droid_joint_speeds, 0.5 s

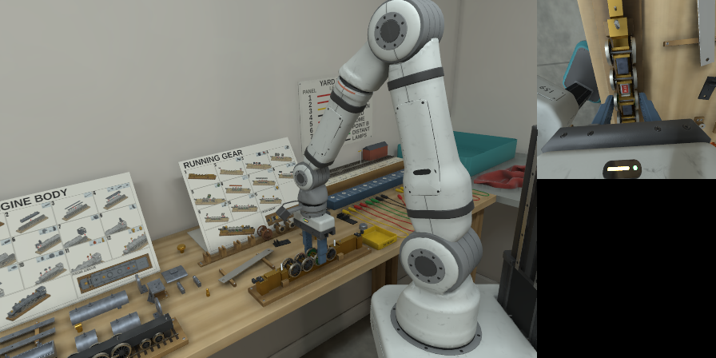R joints 42 7 142 0 32 -80, 292 -208 909, 0 0 -100, 62 -78 0, 45. Torso joints 466. Base. Camera 289 590 1403, 13 -94 -33, -99 -11 -9

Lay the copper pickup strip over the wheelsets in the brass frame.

[0.05, -0.16, -0.06, 0.00, 0.22, 0.02, 0.69, 0.000, 0.000, 0.000, 0.000]
